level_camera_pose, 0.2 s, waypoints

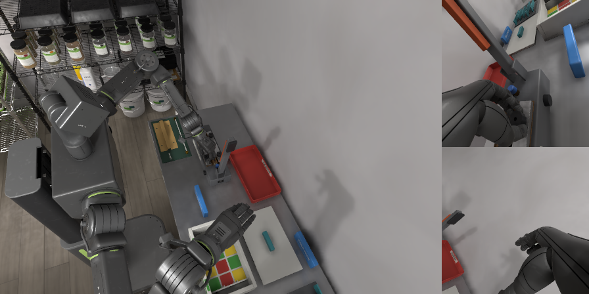R 68 636 243, 33 87 38, 57 -50 65, 81, tips 13 -10 103, 18 89 104, 3 90 105, -11 90 102, -24 88 86. L 3 1044 712, -1 100 0, -86 -1 52, 16, tips 12 -26 104, 19 -54 104, 5 -55 105, -9 -35 47, -18 -35 43. Base. Camera 1978, 5 80 59, 100 -7 0
R517659311533587538557450565081t500500500i500500500m500500500r500500500l500500500 L501761428499600500414499552016t500500500i500500500m500500500r500500500l500500500 B500500500

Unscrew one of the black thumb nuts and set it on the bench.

L501761428500600500400500498001t501482493i500508498m500510497
